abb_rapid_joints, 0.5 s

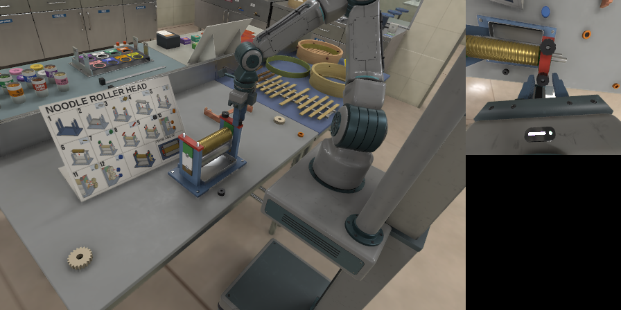R joints 58 46 77 131 -59 55 -135, 427 14 193, 0 -1 -100, 21 -98 1, 36. Torso joints 595. Base. Camera -50 713 717, 44 -64 -63, -76 -64 12
MoveAbsJ [57.9,46.0,76.8,130.8,-59.4,55.0,-134.5], vmax, fine, tool0;
g_MoveTo 35.7;
Set_torso [595.3];
Set_base [0.0,0.0,0.0];

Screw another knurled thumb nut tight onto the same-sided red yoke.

MoveAbsJ [58.9,48.7,79.0,130.9,-61.3,57.5,-148.8], vmax, fine, tool0;
g_MoveTo 16.9;
Set_base [-0.1,0.0,0.0];
